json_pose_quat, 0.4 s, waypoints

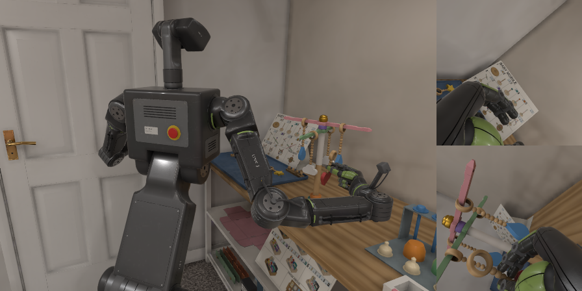R 164 -517 1052, 44 88 15, 90 -43 -12, 5, tips 15 36 124, 24 56 126, 6 56 125, -10 43 56, -22 42 51. L 514 106 1125, 13 -99 0, -99 -13 -2, 30, tips 15 -24 125, 24 -70 125, 7 -69 125, -10 -40 66, -22 -39 59. Base. Camera -833 -509 1383, 89 36 -27, 38 -93 0
{"right": {"position": [0.164, -0.517, 1.052], "rotation": [0.436, -0.573, -0.308, -0.622], "gripper": 0.005, "thumb": [0.015, 0.036, 0.124], "index": [0.024, 0.056, 0.126], "middle": [0.006, 0.056, 0.125], "ring": [-0.010, 0.043, 0.056], "little": [-0.022, 0.042, 0.051]}, "left": {"position": [0.514, 0.106, 1.125], "rotation": [0.459, 0.526, -0.472, 0.539], "gripper": 0.030, "thumb": [0.015, -0.024, 0.125], "index": [0.024, -0.070, 0.125], "middle": [0.007, -0.069, 0.125], "ring": [-0.010, -0.040, 0.066], "little": [-0.022, -0.039, 0.059]}, "base": [0.000, 0.000, 0.000]}

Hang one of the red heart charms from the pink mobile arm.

{"right": {"position": [0.217, -0.657, 1.122], "rotation": [0.311, -0.639, -0.285, -0.644], "gripper": 0.000, "thumb": [0.016, 0.048, 0.121], "index": [0.023, 0.050, 0.124], "middle": [0.006, 0.052, 0.123], "ring": [-0.010, 0.044, 0.056], "little": [-0.021, 0.042, 0.051]}, "left": {"position": [0.514, 0.105, 1.125], "rotation": [0.460, 0.526, -0.471, 0.538], "middle": [0.007, -0.070, 0.125], "little": [-0.021, -0.039, 0.059]}}
